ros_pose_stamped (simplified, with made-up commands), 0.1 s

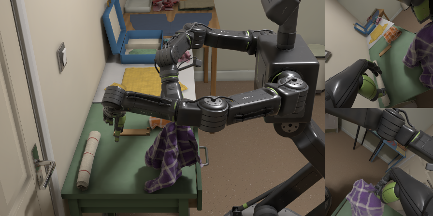R 405 218 1041, -10 1 -99, -7 100 2, 0, tips 11 36 124, 18 50 125, 5 51 124, -10 43 56, -22 42 51. L 619 238 1008, 14 -1 -99, -5 100 -2, 43, tips 14 -17 125, 24 -74 126, 7 -76 126, -10 -41 62, -22 -40 57. Base. Camera 398 1498 1828, 4 -87 -50, -100 -3 -3
right_pose: {position: {x: 0.4055, y: 0.2179, z: 1.0413}, orientation: {x: 0.034, y: -0.998, z: -0.006, w: 0.052}}
right_gripper: {position: 0.0000}
right_thumb: {thumb_x: 0.0114, thumb_y: 0.0359, thumb_z: 0.1241}
right_index: {index_x: 0.0179, index_y: 0.0500, index_z: 0.1253}
right_middle: {middle_x: 0.0055, middle_y: 0.0505, middle_z: 0.1239}
right_ring: {ring_x: -0.0101, ring_y: 0.0428, ring_z: 0.0558}
right_little: {little_x: -0.0219, little_y: 0.0419, little_z: 0.0509}
left_pose: {position: {x: 0.6188, y: 0.2379, z: 1.0083}, orientation: {x: -0.025, y: 0.997, z: -0.006, w: 0.070}}
left_gripper: {position: 0.0426}
left_thumb: {thumb_x: 0.0141, thumb_y: -0.0174, thumb_z: 0.1249}
left_index: {index_x: 0.0238, index_y: -0.0741, index_z: 0.1260}
left_middle: {middle_x: 0.0066, middle_y: -0.0758, middle_z: 0.1262}
left_ring: {ring_x: -0.0097, ring_y: -0.0414, ring_z: 0.0623}
left_little: {little_x: -0.0218, little_y: -0.0401, little_z: 0.0574}
base: {forward: 0.0000, left: 0.0000, turn_left: 0.000}

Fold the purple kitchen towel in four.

right_pose: {position: {x: 0.4094, y: 0.1987, z: 1.0731}, orientation: {x: 0.060, y: -0.998, z: -0.009, w: 0.034}}
right_thumb: {thumb_x: 0.0175, thumb_y: 0.0590, thumb_z: 0.1153}
right_index: {index_x: 0.0195, index_y: 0.0353, index_z: 0.1194}
right_middle: {middle_x: 0.0051, middle_y: 0.0422, middle_z: 0.1194}
right_ring: {ring_x: -0.0102, ring_y: 0.0426, ring_z: 0.0558}
right_little: {little_x: -0.0215, little_y: 0.0419, little_z: 0.0509}
left_gripper: {position: 0.0541}
left_thumb: {thumb_x: 0.0153, thumb_y: -0.0118, thumb_z: 0.1239}
left_index: {index_x: 0.0238, index_y: -0.0814, index_z: 0.1254}
left_middle: {middle_x: 0.0066, middle_y: -0.0817, middle_z: 0.1253}
left_ring: {ring_x: -0.0097, ring_y: -0.0414, ring_z: 0.0632}
left_little: {little_x: -0.0216, little_y: -0.0402, little_z: 0.0579}
base: {forward: -0.0001, left: 0.0002, turn_left: 0.000}
